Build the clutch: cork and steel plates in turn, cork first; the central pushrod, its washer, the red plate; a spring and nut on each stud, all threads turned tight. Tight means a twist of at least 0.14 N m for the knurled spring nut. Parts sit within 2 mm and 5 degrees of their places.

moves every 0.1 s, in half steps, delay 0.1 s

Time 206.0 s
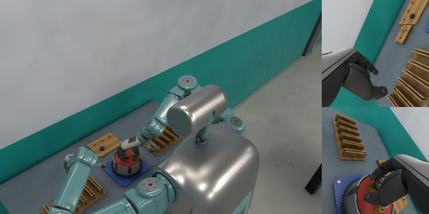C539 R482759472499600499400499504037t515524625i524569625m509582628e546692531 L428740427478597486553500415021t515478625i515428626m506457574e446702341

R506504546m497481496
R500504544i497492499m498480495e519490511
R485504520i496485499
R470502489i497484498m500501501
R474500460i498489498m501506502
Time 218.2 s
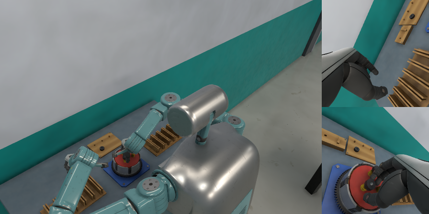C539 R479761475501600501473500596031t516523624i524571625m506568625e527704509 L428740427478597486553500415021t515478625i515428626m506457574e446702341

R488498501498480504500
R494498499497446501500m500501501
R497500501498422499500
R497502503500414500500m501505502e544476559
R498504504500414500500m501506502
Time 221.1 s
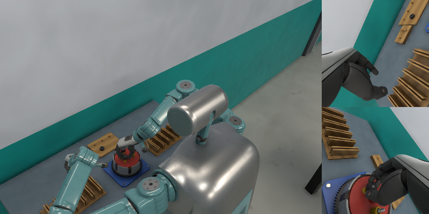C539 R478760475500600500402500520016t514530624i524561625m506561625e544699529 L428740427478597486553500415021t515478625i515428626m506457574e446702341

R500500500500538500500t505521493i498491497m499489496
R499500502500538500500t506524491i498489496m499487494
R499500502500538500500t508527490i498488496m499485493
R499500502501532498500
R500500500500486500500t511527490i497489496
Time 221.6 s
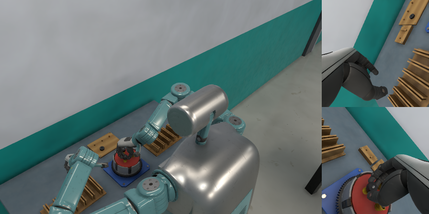C539 R477760475500600500415500552015t510531623i524560624m506562625e538700524 L428740427478597486553500415021t515478625i515428626m506457574e446702341

hold
hold
hold
hold
R500500500500516500500t511527489
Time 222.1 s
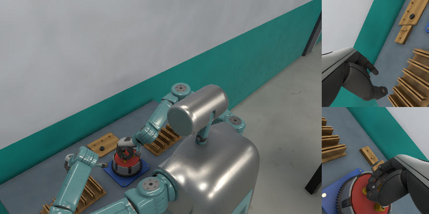C539 R477760475500600500411500547015t511530623i524560625m507562625e539700525 L428740427478597486553500415021t515478625i515428626m506457574e446702341

R500500500500532500500e480498480
R500500500501538498500
R501500503501536498500
R502500501500522500500t513527490
R500500500500510500500
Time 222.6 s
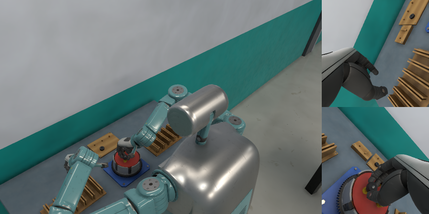C539 R477760475500600500425500566015t511531623i524560625m507562625e535700520 L428740427478597486553500415021t515478625i515428626m506457574e446702341

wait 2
Rt511521493i498491497m499488495
Rt504507498i499497499m500496498
Rt500499500i500501500m500501500
Rt500499500i500502500m500501500
R502500501t500498500i500502500m500501500
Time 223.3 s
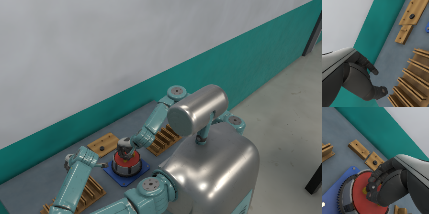C539 R477760475500600500427500569019t511529624i525561625m507563626e534701520 L428740427478597486553500415021t515478625i515428626m506457574e446702341

Rt501498500i500502500m500502500
Rt501495500i500505500m500506500
R500500500t502496500i499507500
Rt503497500
hold
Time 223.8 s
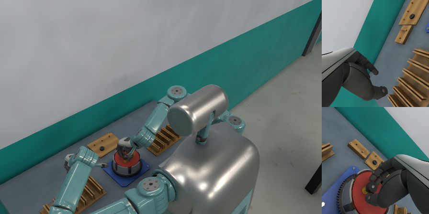C539 R478760475500600500428500569029t512524624i524568625m507568625e534701520 L428740427478597486553500415021t515478625i515428626m506457574e446702341

R499496502500498500500t502500501m499502500
R495474507500494500500
R487454514500488500500
R471462527500476500500
R457482542500468500500
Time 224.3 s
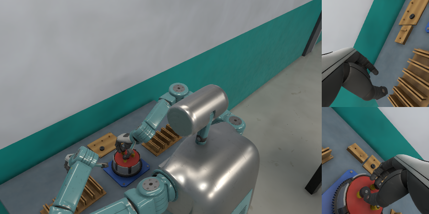C539 R476754477500600500423500564032t515524625i524570625m506570626e535698521 L428740427478597486553500415021t515478625i515428626m506457574e446702341

R451496553500466500500e529494528
R451504553499464502500e526498525
R450508550499464502500
R450514550500464500500
R452520549500464500500
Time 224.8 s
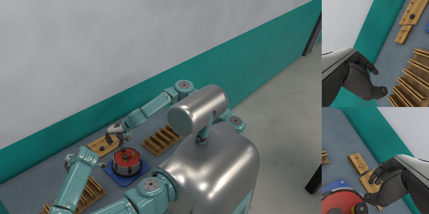C539 R463754491501600500407500536032t515524625i524570625m506570626e542697528 L428740427478597486553500415021t515478625i515428626m506457574e446702341

R455524548499464502500
R455528548499464502500
R456532546500464500500
R458538541502464501500
R462544538501464503500
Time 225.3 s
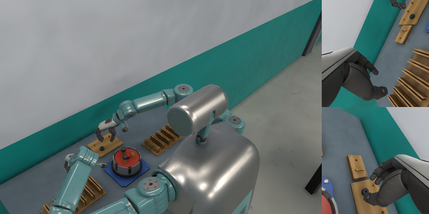C539 R452761502501600499400501507032t515524625i524570625m506570626e543703528 L428740427478597486553500415021t515478625i515428626m506457574e446702341

R468552532501464503500
R475558526502464501500
R485560515502470501500
R494552508502480501500
R498532504502490501500
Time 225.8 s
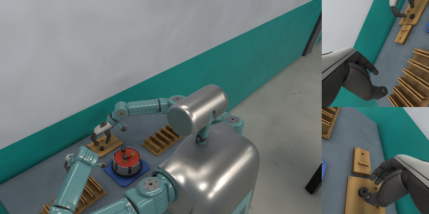C539 R444776510500600499403500474032t515524625i524570625m506570626e537715521 L428740427478597486553500415021t515478625i515428626m506457574e446702341

R499512502500496500500
R500500500
hold
R500502500
R499514502
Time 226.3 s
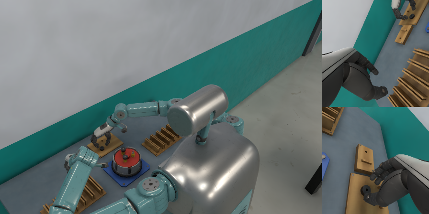C539 R444779510500600500404500471032t515524625i524570625m506570626e536718519 L428740427478597486553500415021t515478625i515428626m506457574e446702341

R499528502
R500528500
R498520499
R500512500
hold
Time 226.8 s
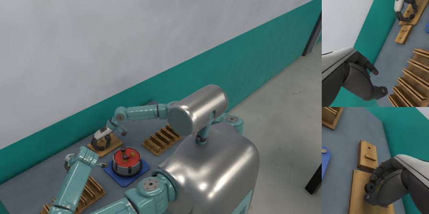C539 R444784510500600500404500471032t515524625i524570625m506570626e536721517 L428740427478597486553500415021t515478625i515428626m506457574e446702341

hold
hold
Rt501506500i500496501m501495500
hold
Rt500506500i500496500m500495500
Rt500505500i500493500m500494500
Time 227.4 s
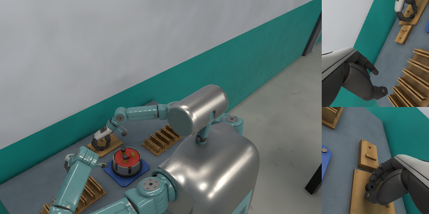C539 R444785510500600500404500471023t515528625i524567626m507566626e536722517 L428740427478597486553500415021t515478625i515428626m506457574e446702341

Rt500502500i500493500m500494500
Rt500500499i500494500m500499500
Rt500505499i500499499m500498499
Rt501509497m500498498
Rt501508499
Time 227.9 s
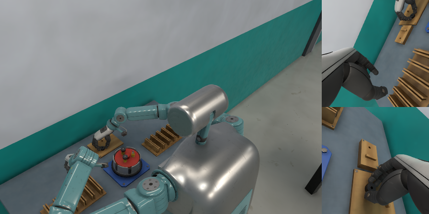C539 R444785510500600500404500471020t515528625i524563626m507564626e536722517 L428740427478597486553500415021t515478625i515428626m506457574e446702341

Ri499498499
R503486499e504484511
R509462495
R523440488
R544430474
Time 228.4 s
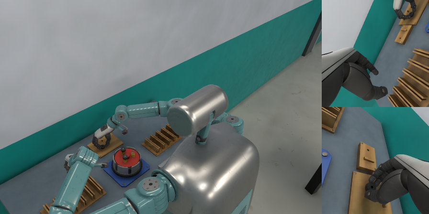C539 R445779509500600500404500471019t515530625i524564625m507564625e537719520 L428740427478597486553500415021t515478625i515428626m506457574e446702341

R562430464
R569432458t500507498m499496499
R572434455i500497499e550448541
R575438454e548450536
R577442453m500496499e544458528
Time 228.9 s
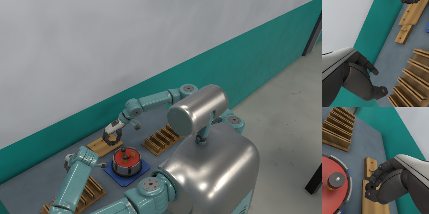C539 R462761499500600500404500471019t515530625i524564625m506564626e550706533 L428740427478597486553500415021t515478625i515428626m506457574e446702341

R579448454e542466523
R580454452e541470520
R580470452e535478515
R565492461
R539520476
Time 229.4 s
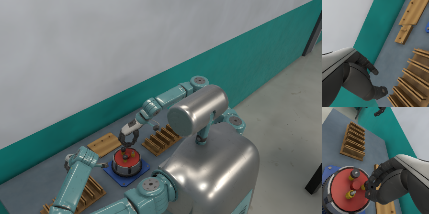C539 R483750487500600500404500471019t515530625i524564625m506564626e562697540 L428740427478597486553500415021t515478625i515428626m506457574e446702341

R518530488
R506518496
hold
hold
hold
R498504499502498501500
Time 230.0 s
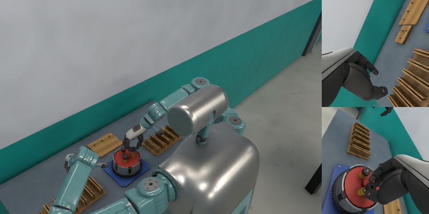C539 R487754484500600500404500471019t515530625i524564625m506564626e564699541 L428740427478597486553500415021t515478625i515428626m506457574e446702341

R499508497505498502500
R499512497507500503500
R501512498
R500512500
R500512500
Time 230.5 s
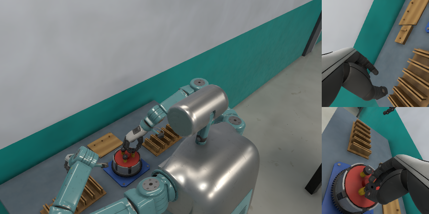C539 R486757484499600504404500471019t515530625i524564625m506564626e563700540 L428740427478597486553500415021t515478625i515428626m506457574e446702341

R500508500
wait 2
Rt501505499i499498500m500497499
Rt500501500i500499500m500499500
Rt500499500i500501500m500501500
Rt500498500i500502500m500502500
Rt500498500i500503500m500502500
Rt500498500i500503500m500503500
Rt500496500i500504500m500504500
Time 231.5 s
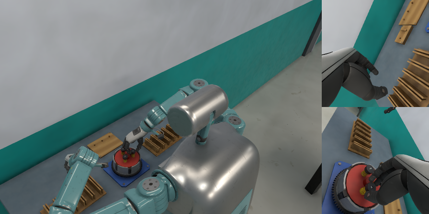C539 R486758484499600503404500471023t515527625i524566625m506566626e563701540 L428740427478597486553500415021t515478625i515428626m506457574e446702341

hold
Rm500502499
hold
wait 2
R500502500
R499506502496500498500
